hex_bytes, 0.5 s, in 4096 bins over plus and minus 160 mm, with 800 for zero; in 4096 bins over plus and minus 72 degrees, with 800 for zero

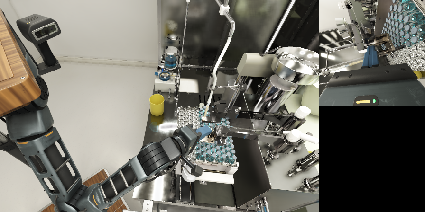R 160 496 317, 79 26 56, -20 97 -16, 0. Camera 1686, 0 76 65, 100 0 0

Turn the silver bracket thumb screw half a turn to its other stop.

8477FD83B800800800FF2
